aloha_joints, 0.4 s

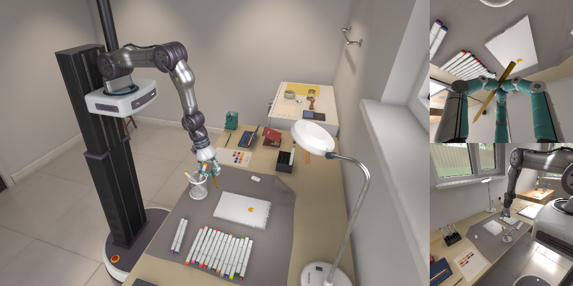R joints 13 72 96 -10 -42, 503 -100 182, 36 -8 -93, 82 50 28, 6, tips 0 -12 111, 7 4 111, -8 4 110. Torso joints 847. Camera 765 -816 795, -29 80 -52, 94 33 -2
[0.224, 1.258, 1.680, -0.179, -0.731, 0.05, 0.000, -0.012, 0.111, 0.007, 0.004, 0.111, -0.008, 0.004, 0.110, 0.847]

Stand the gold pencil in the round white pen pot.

[0.226, 1.230, 1.955, -0.656, 0.029, 0.00, 0.000, -0.008, 0.110, 0.003, 0.002, 0.109, -0.005, 0.003, 0.108, 0.847]
